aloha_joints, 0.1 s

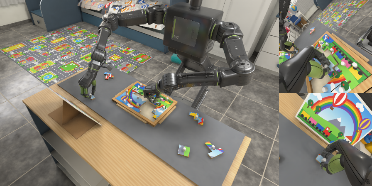R joints 84 42 -102 76 -118 44 -134, 636 -251 33, 0 0 -100, 100 6 0, 18, tips 15 31 124, 24 64 125, 6 64 125, -10 40 66, -22 39 60. L joints 82 34 -96 89 116 -55 -57, 455 53 49, -2 -1 -100, 17 99 -1, 5, tips 15 -36 125, 24 -54 125, 6 -57 125, -10 -41 64, -22 -40 58. Torso joints 303. Base. Camera 1093 455 732, -60 -47 -65, -63 78 3
[1.436, 0.598, -1.684, 1.554, 2.017, -0.961, -0.989, 0.05, 0.015, -0.036, 0.125, 0.024, -0.054, 0.125, 0.006, -0.057, 0.125, -0.010, -0.041, 0.064, -0.022, -0.040, 0.058, 1.468, 0.732, -1.773, 1.333, -2.054, 0.770, -2.340, 0.19, 0.015, 0.031, 0.124, 0.024, 0.064, 0.125, 0.006, 0.064, 0.125, -0.010, 0.040, 0.066, -0.022, 0.039, 0.060, 0.303, 0.000, 0.000, 0.000]

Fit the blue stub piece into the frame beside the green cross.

[1.424, 0.600, -1.686, 1.555, 2.009, -0.952, -0.994, 0.01, 0.015, -0.038, 0.124, 0.024, -0.053, 0.125, 0.006, -0.055, 0.125, -0.010, -0.041, 0.064, -0.021, -0.040, 0.058, 1.468, 0.732, -1.773, 1.332, -2.054, 0.770, -2.340, 0.19, 0.015, 0.030, 0.124, 0.024, 0.063, 0.125, 0.006, 0.065, 0.125, -0.010, 0.040, 0.066, -0.022, 0.039, 0.060, 0.303, 0.000, 0.000, 0.000]
